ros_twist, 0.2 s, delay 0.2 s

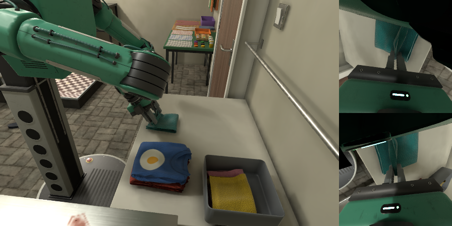R 420 -8 37, 54 -2 -84, 84 -3 54, 10. L 428 85 37, 54 -11 -83, -84 -2 -54, 8. Base. Camera 561 -734 571, -8 83 -55, 99 11 3

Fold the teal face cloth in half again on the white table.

right_twist: {linear: {x: -0.015, y: 0.001, z: 0.006}, angular: {x: -0.01, y: 0.01, z: 0.00}}
right_gripper: {position: 0.030}
left_twist: {linear: {x: -0.016, y: -0.003, z: 0.005}, angular: {x: 0.00, y: 0.01, z: 0.00}}
left_gripper: {position: 0.030}
cmd_vel: {linear: {x: 0.000, y: 0.000}, angular: {z: 0.00}}
